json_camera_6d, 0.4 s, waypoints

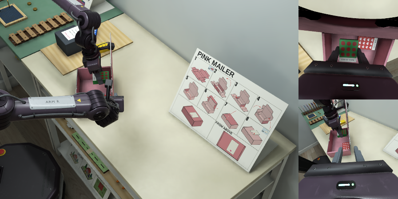R -148 -12 1504, -4 -29 96, 100 -1 4, 36. L -209 -98 1748, 19 66 72, 8 72 -69, 53. Base. Camera 2090, 0 -69 -73
{"right": {"position": [-0.148, -0.012, 1.504], "rotation": [0.006, -0.958, -0.288, 0.999, -0.007, 0.043], "gripper": 0.036}, "left": {"position": [-0.209, -0.098, 1.748], "rotation": [0.978, -0.191, -0.085, 0.082, 0.724, -0.685], "gripper": 0.053}, "base": [0.000, 0.000, 0.000]}

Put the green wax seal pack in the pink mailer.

{"right": {"position": [-0.148, -0.012, 1.504], "rotation": [0.006, -0.958, -0.287, 0.999, -0.007, 0.043], "gripper": 0.036}, "left": {"position": [-0.204, -0.064, 1.785], "rotation": [0.978, -0.191, -0.085, 0.082, 0.724, -0.685], "gripper": 0.038}, "base": [0.000, 0.000, 0.000]}
